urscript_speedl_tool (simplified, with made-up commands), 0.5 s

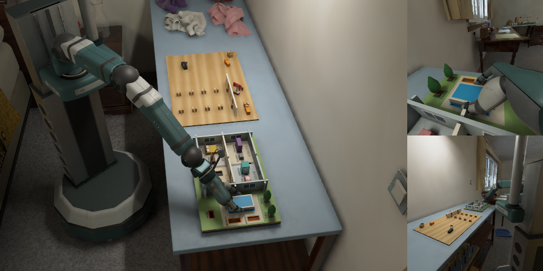R 134 1168 791, 72 69 8, 10 1 -99, 31, tips 16 15 125, 14 79 125, 6 45 63. Base. Camera 1214, 0 72 69, 100 0 0

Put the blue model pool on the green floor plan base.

speedl(in_tool([-0.005, 0.000, 0.006, 0.00, 0.00, 0.00]), a=5)
rq_move(211)
set_thumb([0.000, 0.000, 0.000])
set_index([0.000, 0.000, 0.000])
set_middle([0.000, 0.000, 0.000])
set_base([0.000, 0.000, 0.000])
